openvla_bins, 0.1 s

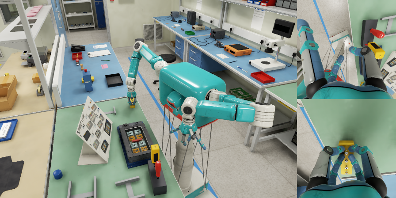R -142 37 1896, 2 84 54, -77 -33 55, 18, tips 0 -16 123, 16 0 123, 0 16 123, -16 0 123. L 194 213 1087, 3 84 53, -63 43 -65, 22, tips 0 18 123, 95 0 110, 0 -18 124, -96 0 108. Base. Camera 1071, -3 -85 -53

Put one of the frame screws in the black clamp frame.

128 128 128 128 128 128 36 128 128 128 128 128 128 128 128 128 128 128 128 128 128 128 128 128 128 45 128 128 128 128 128 128 128 128 128 128 128 128 128 128 128
